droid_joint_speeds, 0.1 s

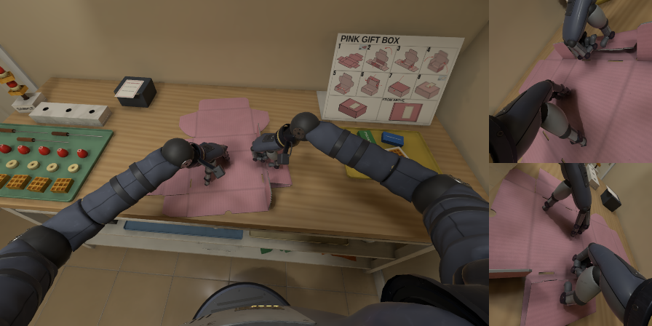R joints 44 40 -58 96 64 -59 -13, 528 -129 18, -3 -4 -100, 56 83 -5, 5, tips 16 19 106, 20 35 72, 6 43 74, -10 40 66, -22 39 60. L joints 41 26 -61 98 34 -62 22, 529 23 15, 2 -1 -100, -78 62 -2, 96, tips 14 10 123, 21 -100 126, 4 -105 124, -13 -102 122, -28 -101 104. Torso joints 720. Base. Head -8 54. Camera 118 -10 602, 58 -8 -81, -14 -99 0

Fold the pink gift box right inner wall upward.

[0.00, 0.00, 0.00, 0.00, 0.00, 0.00, 0.00, 0.94, 0.000, 0.000, 0.000, 0.000, 0.000, 0.000, 0.000, 0.000, 0.000, 0.000, 0.000, 0.000, 0.000, 0.000, 0.000, 0.00, 0.00, 0.00, 0.00, 0.00, 0.00, 0.00, 0.14, 0.000, 0.000, 0.000, 0.000, 0.000, 0.000, 0.000, 0.000, 0.000, 0.000, 0.000, 0.000, 0.000, 0.000, 0.000, 0.000, 0.000, 0.000, 0.00, 0.00, 0.00]
